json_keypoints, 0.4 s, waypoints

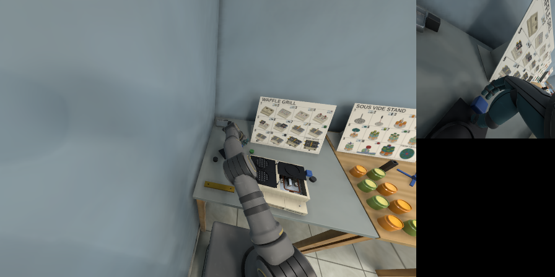R 652 98 25, 0 0 -100, 65 -76 0, 42, tips 12 12 104, 20 67 105, 5 67 105. Base. Camera 19 177 694, 69 15 -71, 21 -98 0
{"arm": {"points": [652.2, 98.5, 144.6, 631.7, 121.9, 24.6, 672.5, 74.7, 24.7], "thumb": [12.5, 11.8, 104.1], "index": [19.6, 66.7, 105.0], "middle": [5.2, 66.8, 104.8]}, "base": [0.0, 0.0, 0.000]}

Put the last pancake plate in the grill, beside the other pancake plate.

{"arm": {"points": [652.3, 98.4, 144.8, 635.5, 117.2, 24.8, 668.7, 79.4, 24.8], "thumb": [12.5, 18.7, 104.1], "index": [19.6, 60.4, 105.0], "middle": [5.2, 60.9, 104.8]}, "base": [-0.3, 0.0, 0.000]}
